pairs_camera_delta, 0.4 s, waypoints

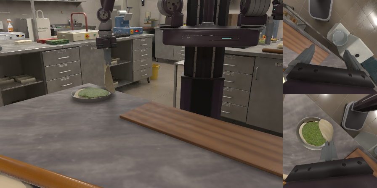R -163 -155 1193, 4 94 33, 99 -9 13, 3. L 505 -188 863, 1 95 33, 98 5 -17, 94. Base. Camera 408, -1 -95 -32

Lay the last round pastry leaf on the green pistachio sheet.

R: position x=-109 y=+94 z=+12 rotation rx=-0.1 ry=-0.5 rz=+0.5 grip=-3 | L: position x=-2 y=+0 z=+0 rotation rx=+0.0 ry=+0.0 rz=-0.1 | base forward=+0 left=+0 turn_left=+0.0
